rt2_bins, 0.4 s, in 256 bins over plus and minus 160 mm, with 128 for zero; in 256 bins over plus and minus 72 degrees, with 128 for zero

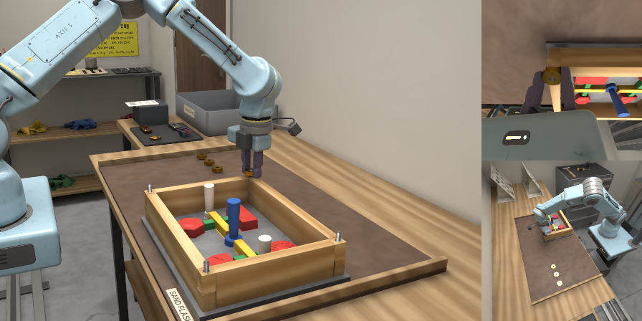R 589 -119 97, 0 1 -100, 22 -98 -1, 27. Base. Camera 161 -979 445, 39 86 -32, 91 -41 1

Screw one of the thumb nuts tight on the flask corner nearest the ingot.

0 124 128 129 128 128 95 255 128 128 128
